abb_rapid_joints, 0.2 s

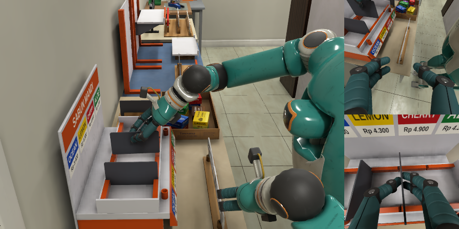R joints 69 37 -45 113 29 -100 156, 561 -93 189, 69 -3 -72, -1 -100 3, 0, tips 0 -7 144, 12 7 146, -12 7 146. L joints 19 63 5 137 -78 74 -117, 319 166 202, 13 -74 -66, -98 -17 1, 49, tips 0 34 146, 12 -33 147, -12 -33 147. Torso joints 469. Base. Camera 462 712 683, 0 -88 -47, -100 1 -1
T_ROB_R: MoveAbsJ [69.1,37.5,-45.3,113.0,29.3,-100.2,156.0], vmax, fine, tool0;
T_ROB_R: g_MoveTo 0.0;
T_ROB_R: Set_thumb [0.0,-6.9,144.0];
T_ROB_R: Set_index [11.5,6.7,145.6];
T_ROB_R: Set_middle [-11.5,7.0,145.5];
T_ROB_L: MoveAbsJ [18.9,63.3,5.3,137.2,-77.8,74.3,-117.0], vmax, fine, tool0;
T_ROB_L: g_MoveTo 49.5;
T_ROB_L: Set_thumb [0.0,34.0,145.7];
T_ROB_L: Set_index [11.5,-32.6,146.8];
T_ROB_L: Set_middle [-11.5,-32.6,146.8];
Set_torso [469.3];
Set_base [0.0,0.0,0.0];

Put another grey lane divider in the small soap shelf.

T_ROB_R: MoveAbsJ [69.4,36.0,-46.1,112.5,28.6,-100.6,156.7], vmax, fine, tool0;
T_ROB_R: g_MoveTo 0.2;
T_ROB_R: Set_thumb [0.0,16.7,129.0];
T_ROB_R: Set_index [11.5,-12.7,135.1];
T_ROB_R: Set_middle [-11.5,-12.3,135.2];
T_ROB_L: MoveAbsJ [18.8,63.3,5.3,137.2,-77.8,74.3,-117.0], vmax, fine, tool0;
T_ROB_L: g_MoveTo 49.8;
T_ROB_L: Set_thumb [0.0,34.5,146.0];
T_ROB_L: Set_index [11.5,-33.5,146.8];
T_ROB_L: Set_middle [-11.5,-33.5,146.8];
Set_base [-0.2,-0.2,0.0];
